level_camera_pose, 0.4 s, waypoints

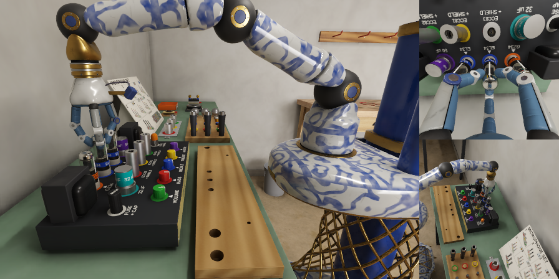R -264 171 485, 1 100 1, -50 1 -86, 22, tips 0 -17 146, 17 10 146, -17 10 145. Base. Camera 318, 0 32 95, 100 -1 0
R434543371501600501450501414022t500500500i500500500m500500500 B500500500

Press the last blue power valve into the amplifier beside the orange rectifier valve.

R434547371502600501450501414007t500523487i470482479m530483479
